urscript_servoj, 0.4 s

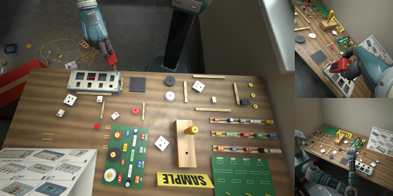R joints 64 65 -38 120 87 -82 10, 472 -186 237, 3 1 -100, 77 64 3, 35, tips 4 20 123, 24 66 124, 6 72 125, -10 43 56, -22 42 51. Torso joints 643. Base. Camera 734 94 667, -30 -12 -95, -40 92 1
servoj([1.1170, 1.1346, -0.6615, 2.0978, 1.5140, -1.4231, 0.1759])
rq_move(163)
set_thumb([0.004, 0.020, 0.123])
set_index([0.024, 0.066, 0.124])
set_middle([0.006, 0.072, 0.125])
set_ring([-0.010, 0.043, 0.056])
set_little([-0.022, 0.042, 0.051])
set_torso([0.643])
set_base([0.000, 0.000, 0.0000])

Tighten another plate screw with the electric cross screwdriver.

servoj([1.1089, 1.1015, -0.6404, 1.9957, 1.6733, -1.4510, -0.1362])
rq_move(197)
set_thumb([0.024, 0.038, 0.121])
set_index([0.022, 0.062, 0.124])
set_middle([0.005, 0.063, 0.123])
set_ring([-0.010, 0.044, 0.055])
